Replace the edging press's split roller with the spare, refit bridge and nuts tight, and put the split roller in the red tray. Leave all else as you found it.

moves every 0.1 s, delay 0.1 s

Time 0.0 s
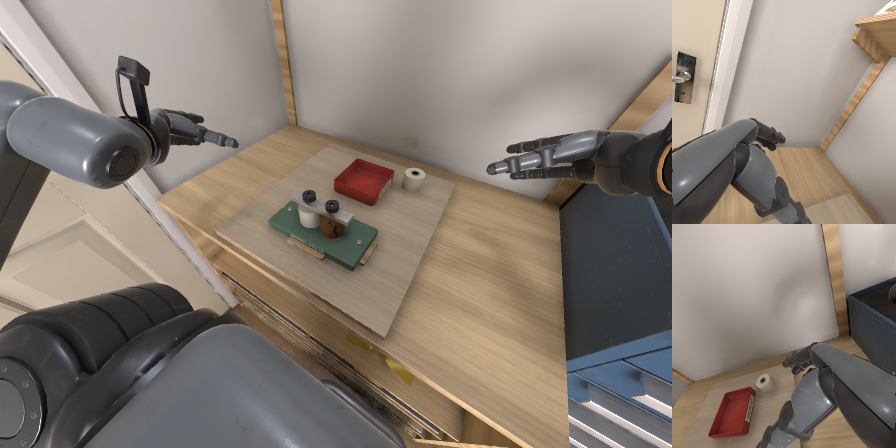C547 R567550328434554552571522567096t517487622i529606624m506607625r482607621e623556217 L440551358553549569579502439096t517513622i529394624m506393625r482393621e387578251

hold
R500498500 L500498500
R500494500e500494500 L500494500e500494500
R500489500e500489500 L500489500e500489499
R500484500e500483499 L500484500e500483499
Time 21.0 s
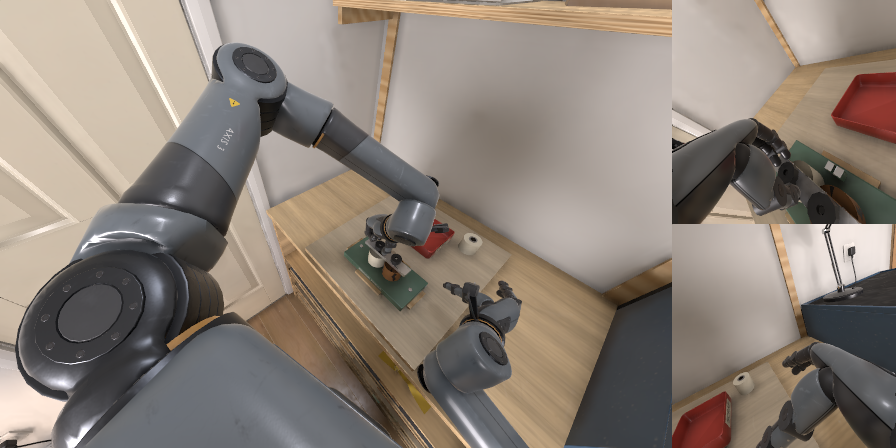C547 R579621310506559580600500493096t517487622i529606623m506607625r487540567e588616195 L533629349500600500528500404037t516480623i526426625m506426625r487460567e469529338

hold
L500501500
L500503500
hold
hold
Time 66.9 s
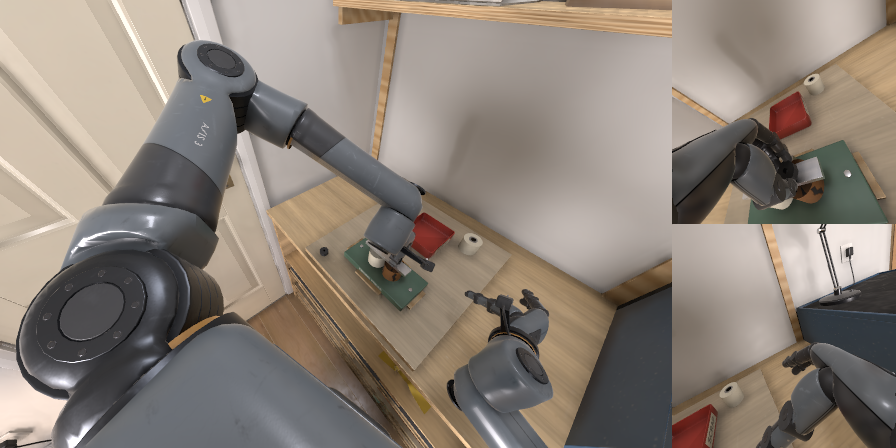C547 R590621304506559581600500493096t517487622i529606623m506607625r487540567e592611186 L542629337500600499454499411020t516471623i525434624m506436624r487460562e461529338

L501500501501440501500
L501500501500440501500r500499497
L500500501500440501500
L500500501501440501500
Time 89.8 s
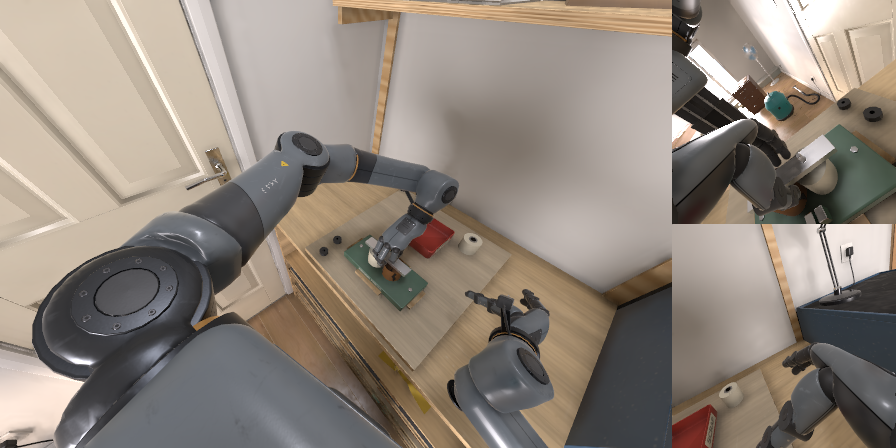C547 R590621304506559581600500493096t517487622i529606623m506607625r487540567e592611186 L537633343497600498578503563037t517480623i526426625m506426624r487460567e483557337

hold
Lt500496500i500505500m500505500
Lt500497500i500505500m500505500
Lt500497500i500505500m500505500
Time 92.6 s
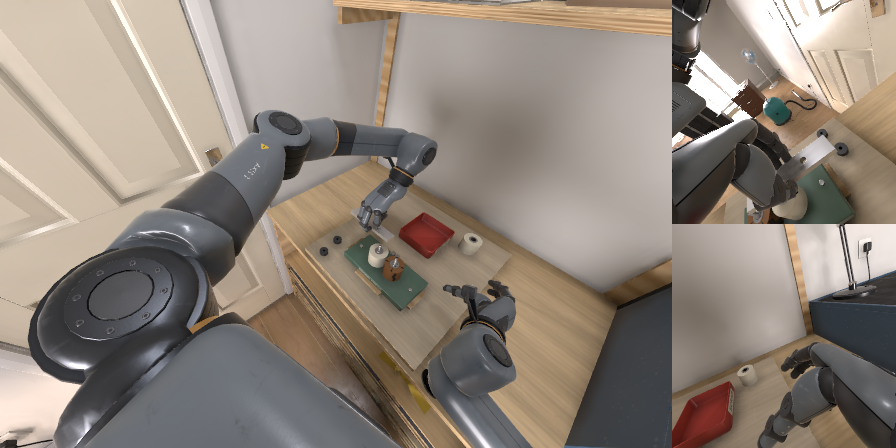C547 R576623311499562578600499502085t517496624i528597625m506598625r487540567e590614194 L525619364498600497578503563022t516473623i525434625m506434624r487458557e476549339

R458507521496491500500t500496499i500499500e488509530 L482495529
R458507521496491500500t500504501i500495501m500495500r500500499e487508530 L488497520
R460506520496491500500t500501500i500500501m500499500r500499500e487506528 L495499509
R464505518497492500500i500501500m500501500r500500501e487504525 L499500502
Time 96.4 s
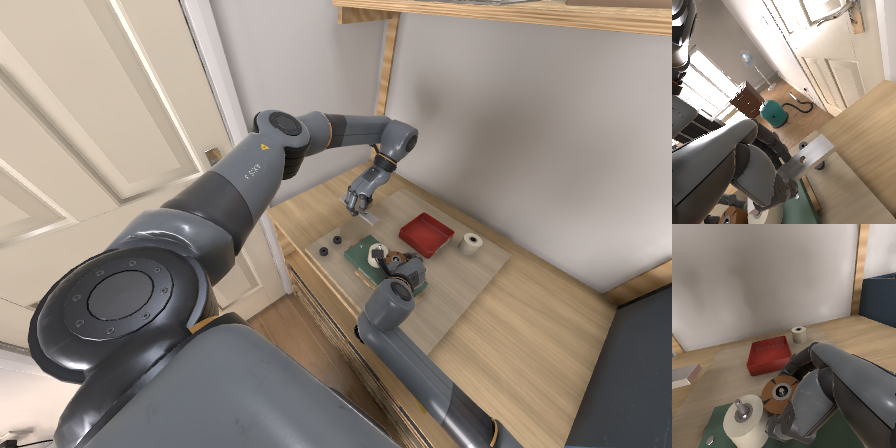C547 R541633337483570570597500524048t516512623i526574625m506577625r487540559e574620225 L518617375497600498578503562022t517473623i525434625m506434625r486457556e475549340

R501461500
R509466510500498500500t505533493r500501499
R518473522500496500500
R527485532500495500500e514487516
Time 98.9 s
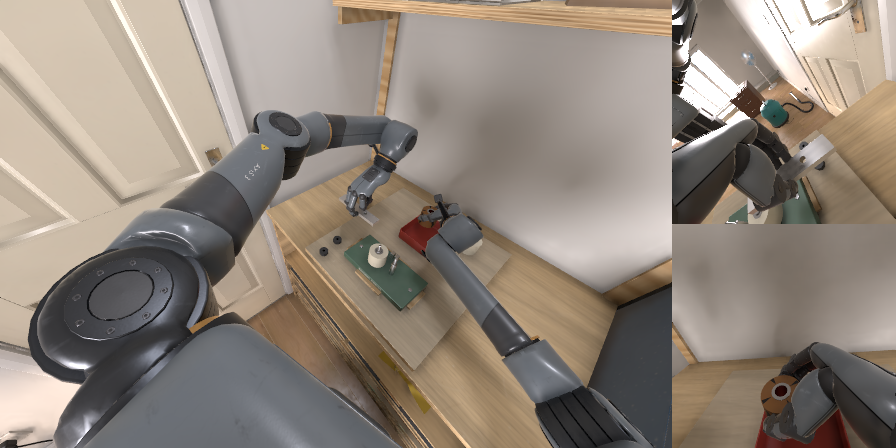C547 R577632380465569563588500548048t518511624i526574625m506576625r486543557e584603249 L518618375497600498578504563022t517473623i525434625m506434625r486457556e475550340

R500499499
hold
R499504500500500499500
R498512503501500497500
R498519504501500497500 L500499500
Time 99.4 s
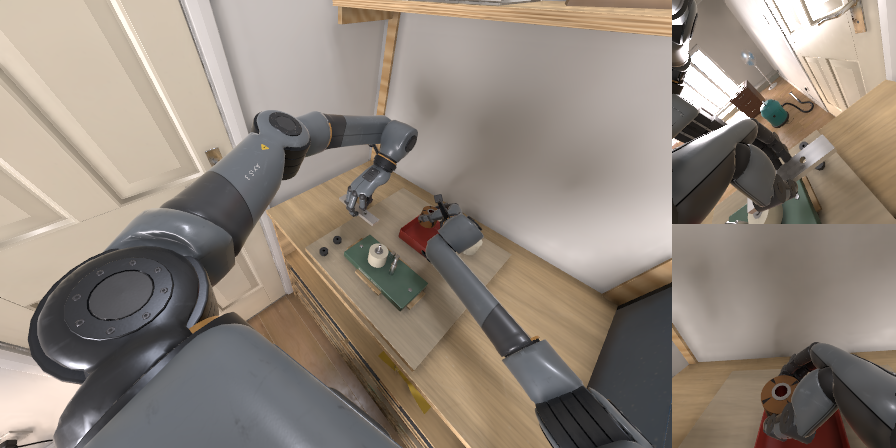C547 R577633381466570563588500548048t518511624i526574625m506576625r486543557e584603249 L518618375497600498578504563022t516473623i525434625m506434625r486457556e475550340

R498522502
R499521500
R500519499
R500515499
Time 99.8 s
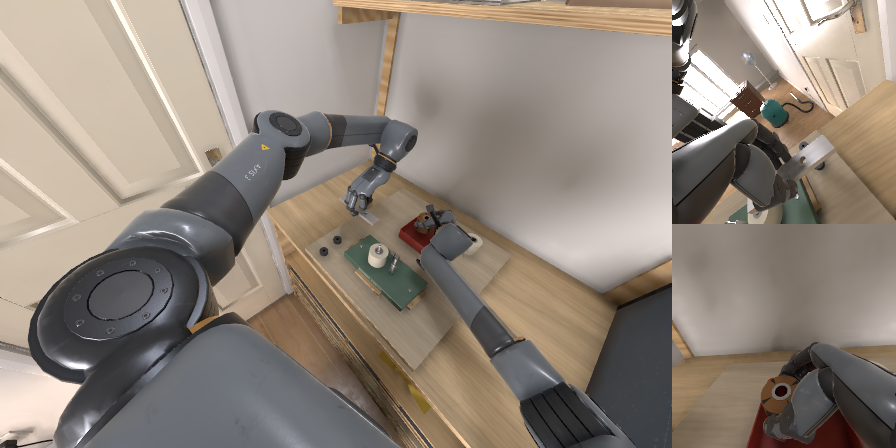C547 R577642382468570563588497548048t518511624i526574625m506576625r486543557e579605250 L518618375497600498577504563022t516473623i525434625m506434625r486457556e475550339

R500510499e498500501 L500499499
R499506500t502534493e500500501
Re500500501
R500501499
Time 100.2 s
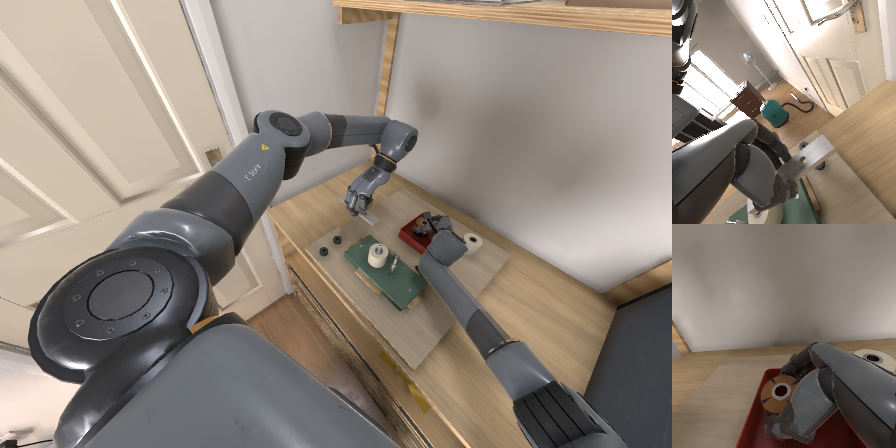C547 R577647382467570564588497548047t518511624i526574625m506576625r486543557e578605251 L518617375497600498578503563022t516473623i525434625m506434625r486457556e475550340

hold
hold
R500502500t501517498i499490498m500491498
Rt501500500i500499500m500499500
Rt500499500i500501500m500501500
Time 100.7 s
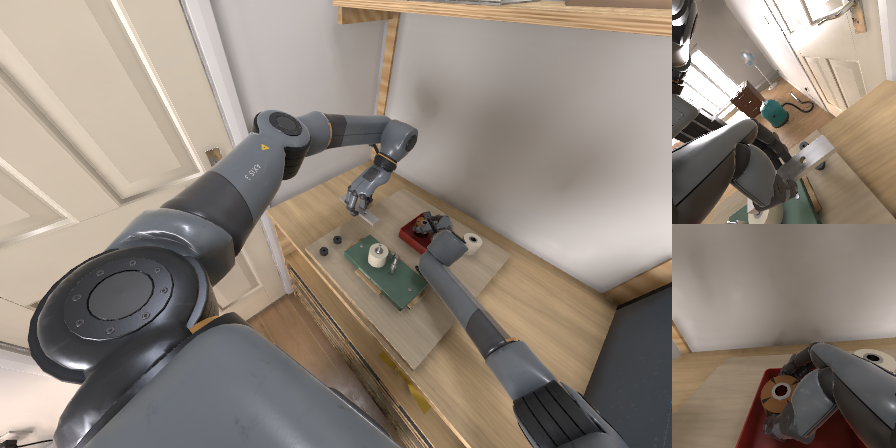C547 R577647382467570564588497548048t518511624i526574625m506577625r486543557e578605251 L518617376497600498578503563022t516473623i525434625m506434625r486457556e475550340

Rt500499500i500502500m500502500
Rt499499500i500502500m500502500
R500499499t499498500i500502500m500503500
R501489498t499496500i501508500m500505500r500499504
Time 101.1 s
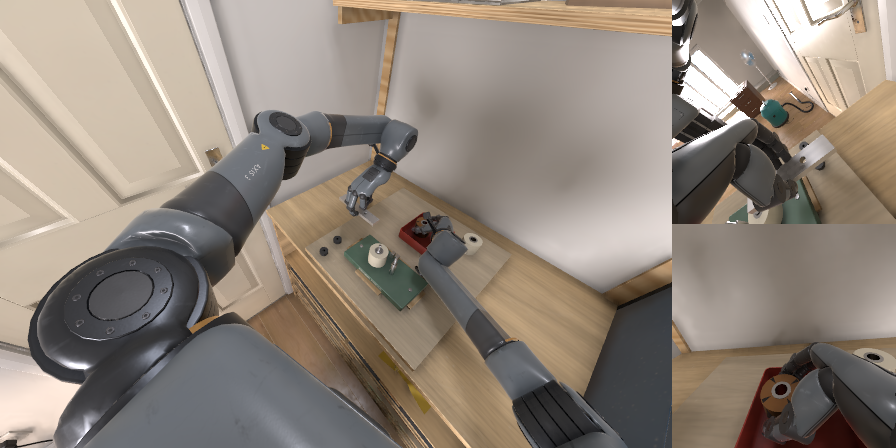C547 R577647382467570564588497548053t518508624i526577625m506579625r486543557e578605251 L518617375497600498578503563022t516473623i525434625m506434625r486457556e475550340

R502478497t499499500r500499505
R503469495t499502500r500499505
R503466494r500499505e516495495
R502470496r500499504e514494497
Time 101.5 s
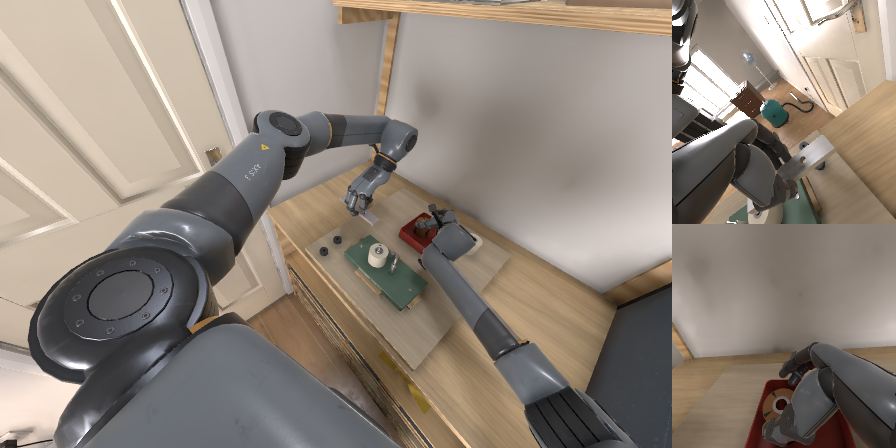C547 R577637380468570564588497548060t517507624i527584625m506584625r487542562e581605249 L518617375497600498577503563022t516473623i525434625m506434625r486457556e475550340

R502478497r500499504e509495498
R500488498t500501500
hold
R500500500
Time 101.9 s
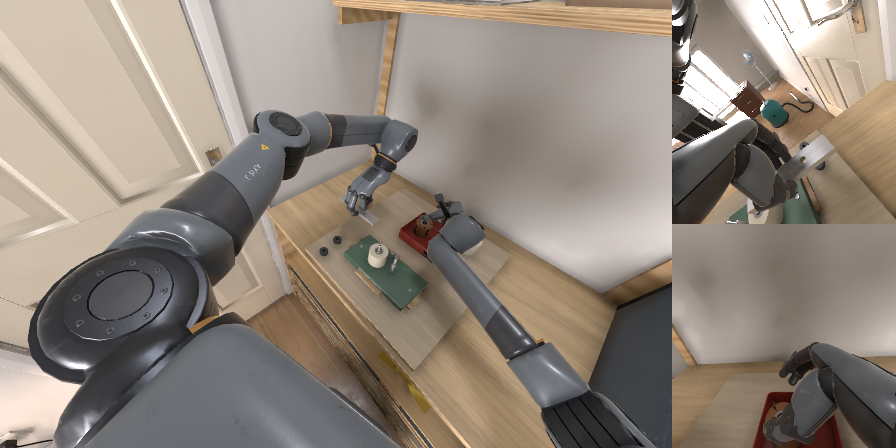C547 R578629379467570564588497548059t517509624i527584625m506584625r487540567e585603248 L518617375497600498577503563022t516473623i525434625m506434625r486457556e475550340

hold
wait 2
R508500493501502500500t500494500i501506500m500507500
R517500484502505501500t500489500i501511500m500512500
R526500476503508502500t500488500i501511500m500512500
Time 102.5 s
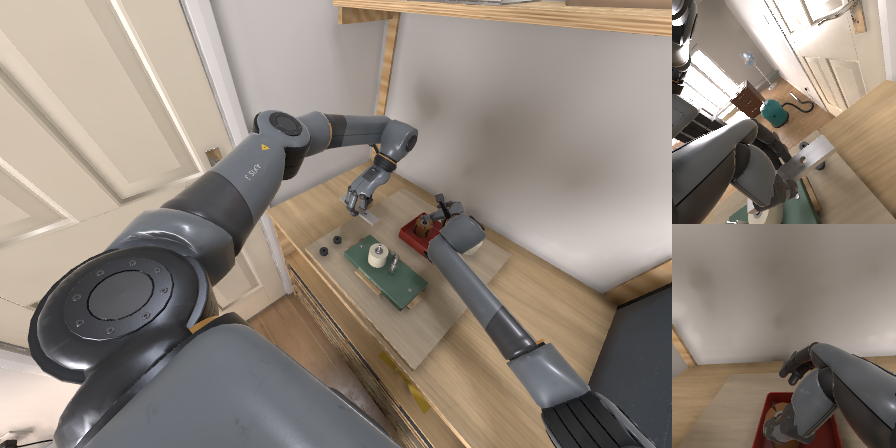C547 R579630378468570564588497547061t517508624i527586625m506585625r487540567e586604247 L518617375497600498578503563022t516473623i525434625m506434625r486457556e476550340

R531500471504509502500e511511471
R535501468504510502500e512510468
R536501467504510502500e509510468
R536500467504510502500e507509468
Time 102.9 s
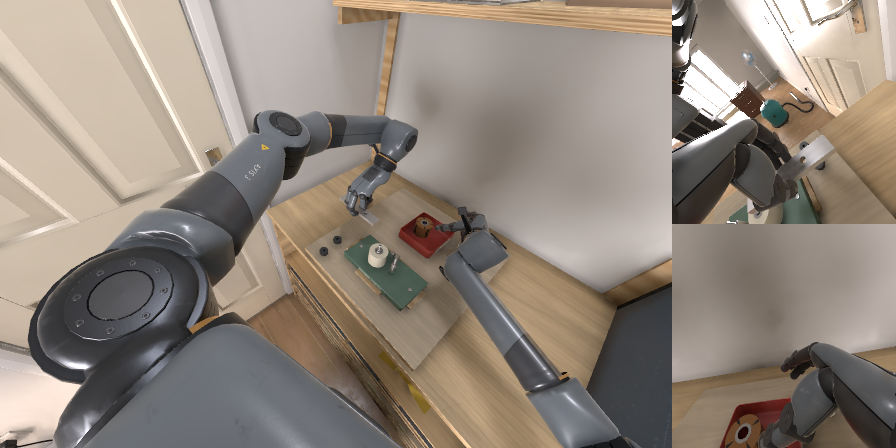C547 R592629367475565571594497535084t516496624i528597625m506597625r487540567e590608235 L518617375497600498577504563022t516473623i525434625m506434625r486457556e475550340

R535500467504510503500e505507469
R534502469504510503500e503506472
R531504472503509502500e501505476
R519510482502506501500e498505484
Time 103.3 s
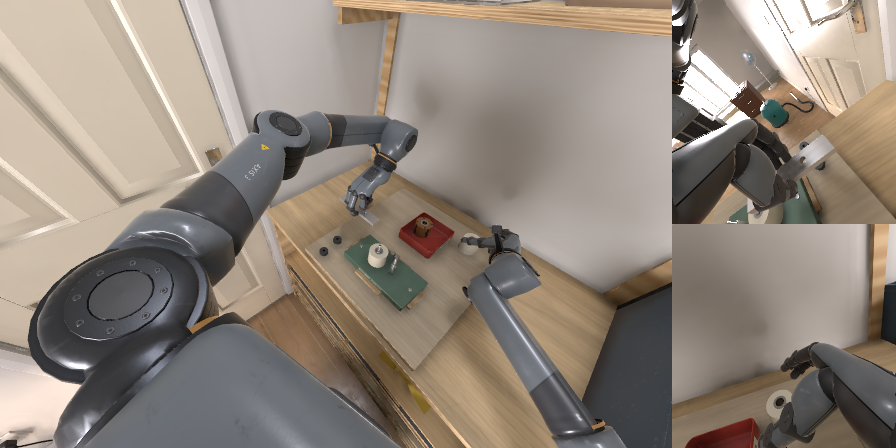C547 R608630353484560578598499520085t516496624i528597625m506597625r487540567e592612221 L518617376497600498577503563022t516473623i525434625m506434625r486457556e475550340

R507514493
R501511499
hold
hold
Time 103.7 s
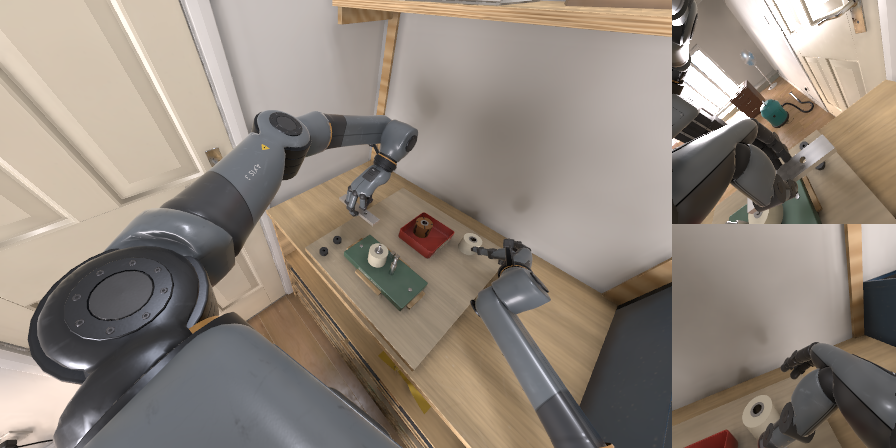C547 R614634348488559580599500515085t516496624i528597625m506597625r487540567e591613217 L518617375497600498578503563022t516473623i525434625m506434625r486457556e475550340

hold
R499506507t500502500i500499500m500498500
R498513515t500505500i500497500m500496500
R496518520m500496500
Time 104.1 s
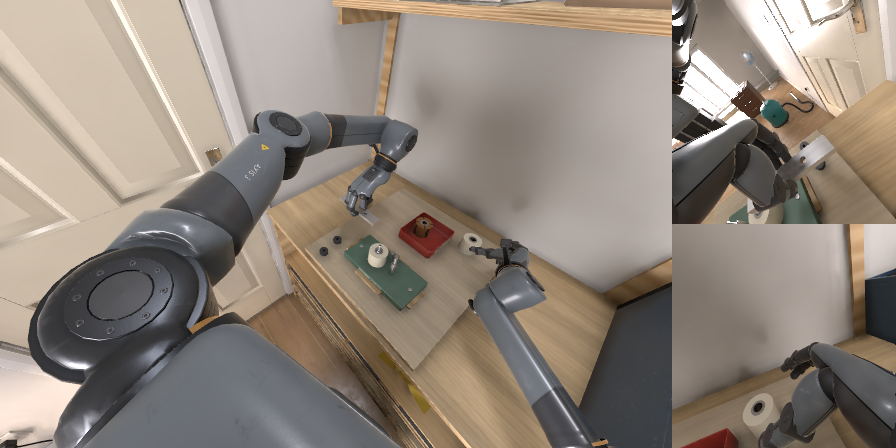C547 R613636350488559580599500515083t517497624i528596625m506596625r487540567e591614218 L518617376497600498578503563022t516473623i525434625m506434625r486457556e475550340

R496519522t500504500i500497500m500496500
R496518521t500504500i500497500m500495500
R496515518t500504500
R497512515t500504500i500497500m500495500 Lt504476492m500513495
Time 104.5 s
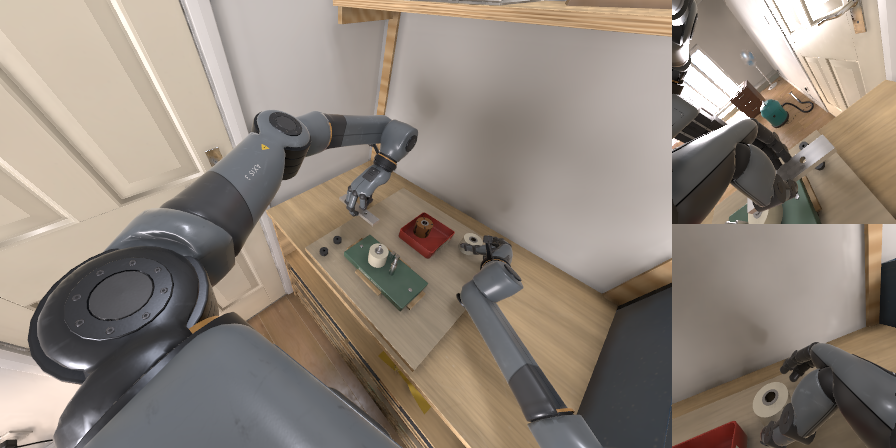C547 R612644359488559580599500515072t517503624i528592625m506590625r487540567e586614227 L518617375497600498578503563022t516473623i525434625m506434625r486457556e475550340

R499510512t500504500m500495500
R500505507t500504500i500497500m500495500
R499502502t500504500i500497500m500495500
R500499500t500504500m500495500
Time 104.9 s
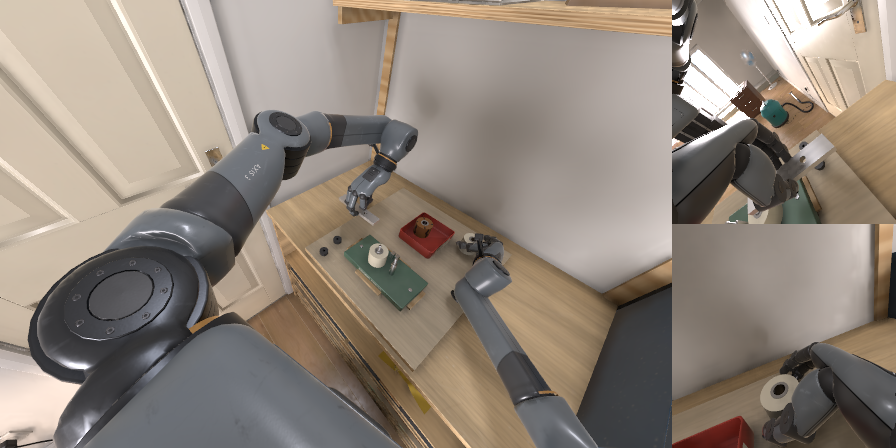C547 R611648364488559580599500515063t517507624i527589625m506584625r487540567e583613233 L518617375497600498578503563022t517473623i525434625m506435624r486457556e475550340

Rt500504500i500497500m500495500
Rt500504500m500495500
Rt500504500i500497500m500498500
Rt500499500i500497500m500500499
Ri500497500
Ri500497500
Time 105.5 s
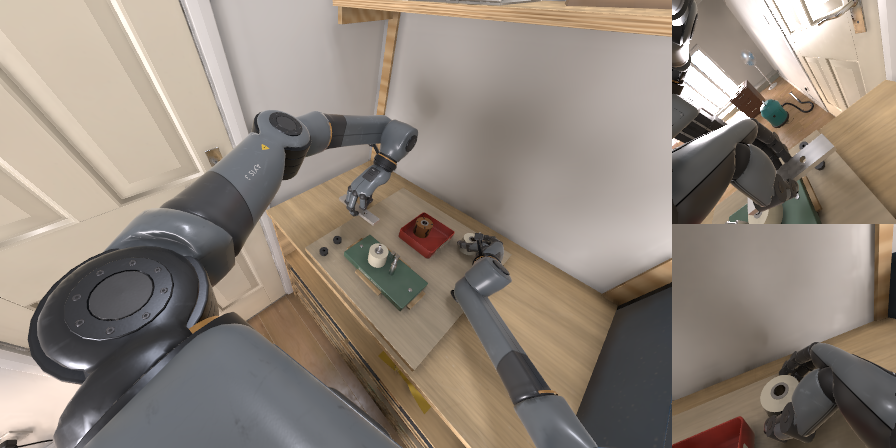C547 R611648364488559580599500515056t517510624i527584625m506580625r487540567e583613234 L518617375497600498578503563022t517473623i525434625m506435624r486457556e475550340

Ri500496500
Ri500496500
Ri500495500
Ri500495500
Ri499494500
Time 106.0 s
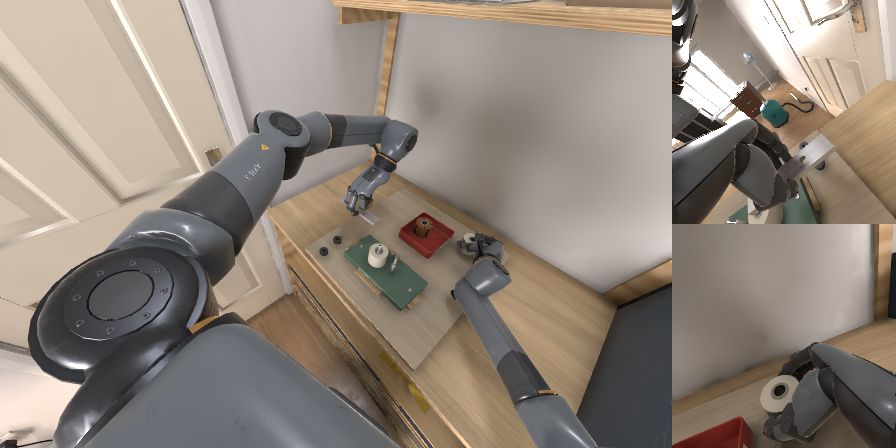C547 R611648364488559580599500515053t517510624i526578625m506580624r487540567e583613234 L518617375497600498578503563022t517473623i525434625m506435624r486457556e475550340

Rt500505500i500496499m500498500
Rt501519498i499491498m500492499r500500498
Rt502531495i499486497m500487497r500500497 Lt502476492
Rt503533493i499484496m500486496
Rt503534492i498481496m500483496r500500497
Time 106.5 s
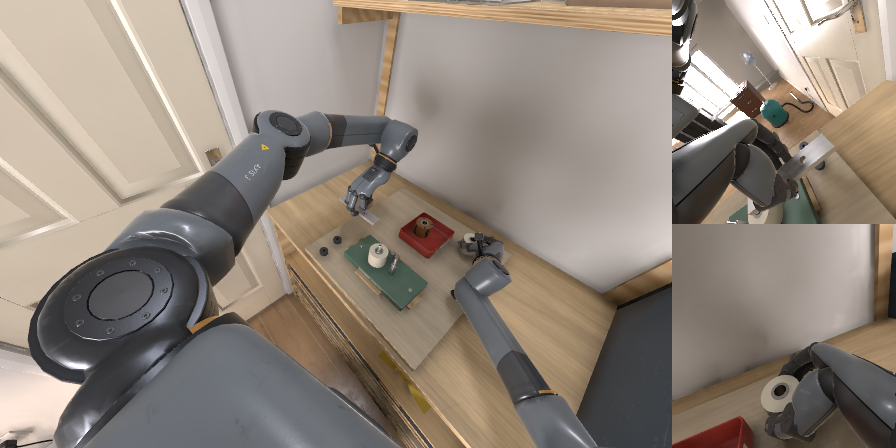C547 R611648364488559580599500515048t516513624i526576625m506578624r487540564e583613233 L518617375497600498578503563022t517473623i525434625m506434624r486457556e475550340

R500498500r500500497
R500490499r500500497e506497498
R500478499r500500497e510496497
R500463500e511495497
R498452499m500483495r500501497e512494499
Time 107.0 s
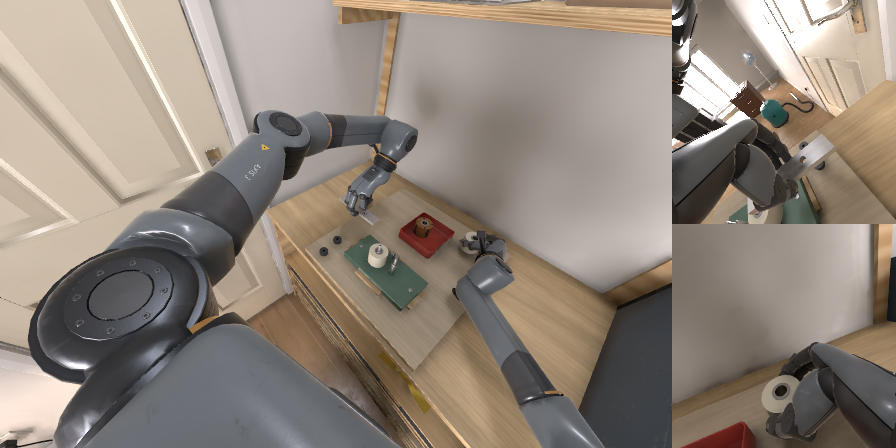C547 R611643363488559580599500515047t515513624i526575625m506578625r487540560e585612233 L518617375497600498577504563022t517473623i525434625m506434625r486457556e475550340

R493448497e512493498
R486451494e509495498
R472461490500499500500t505533492r500501499e502501496
R460474485500498500500e495506492
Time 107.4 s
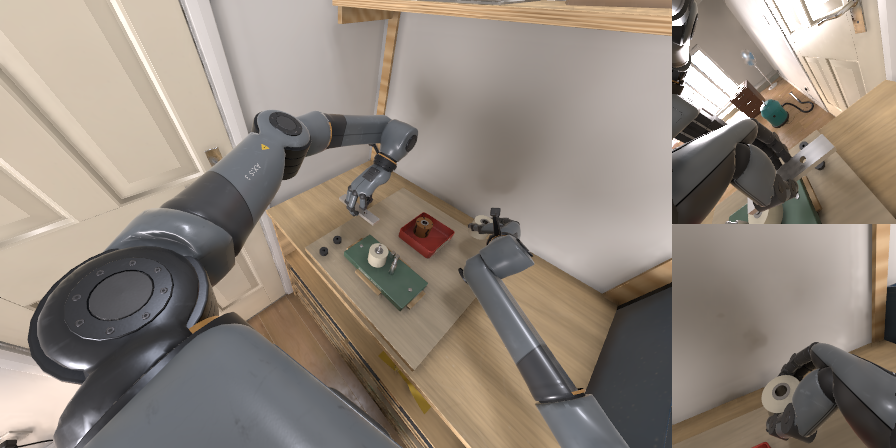C547 R608623362488559580599500515047t515513624i526575625m506578625r487541558e590610232 L518617375497600498578504563022t517473623i525434625m506434625r486457556e475549340

R453488481500498500500e489511489
R450496480500498500500e486513489
R449501480500498500500e485513490
R449501481e484512491
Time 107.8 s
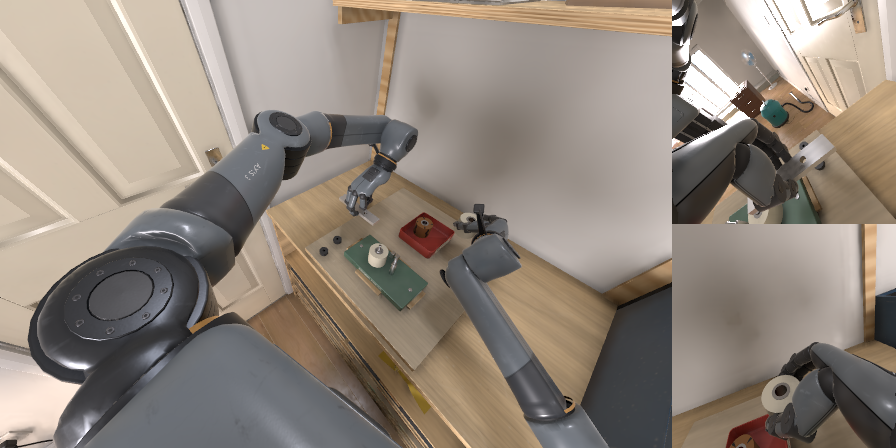C547 R589616355486559579598500518047t516513624i526575625m506578625r487542557e586614228 L518617375497600498577504563022t517473623i525434625m506434625r486457556e475550340

R449502481500498500500e483511492
R448501480e482510492
R449501480500498500500e482510493
R449501481501497500500e482509495
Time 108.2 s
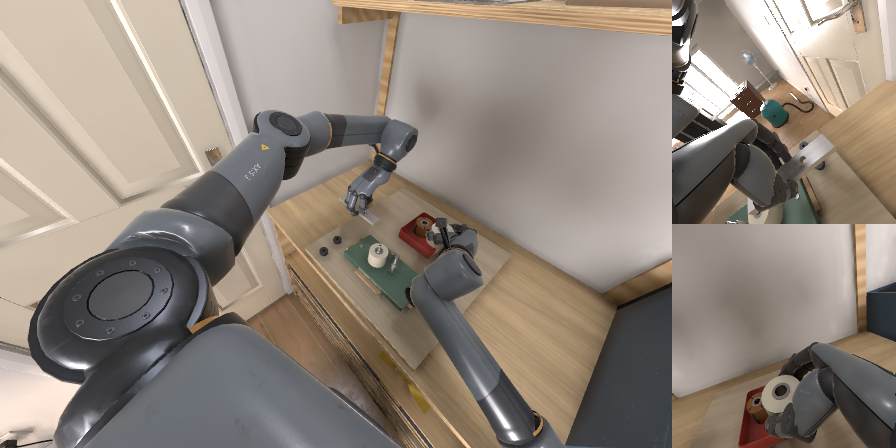C547 R568616346484559579598500520047t516513624i526575625m506578625r487542557e579619224 L518617375497600498577504563022t517473623i525434625m506434625r486457556e475550340

R450502481e482508496
R454502482500498500500e482507497
R467505487e487505497
R481509493e493503497
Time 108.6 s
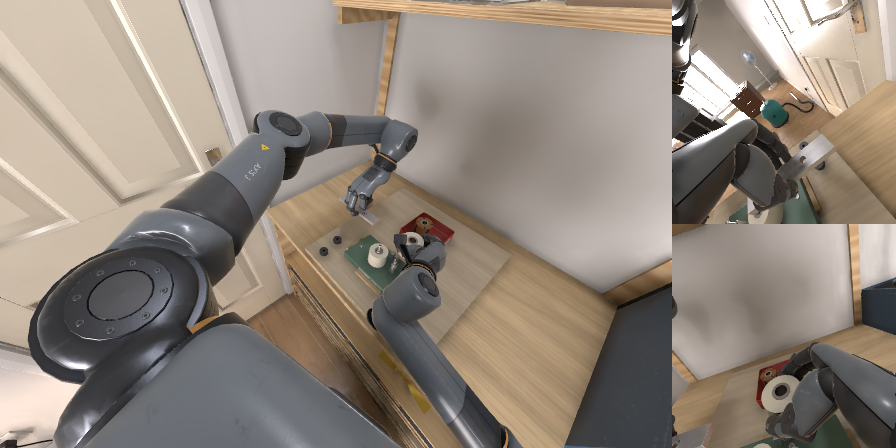C547 R546617338482558579597499523047t516513624i526575625m506578625r487542557e571622222 L518617375497600498577504563022t517473623i525434625m506434625r486457556e475550340

R492507497t506533492r500501499
hold
hold
hold
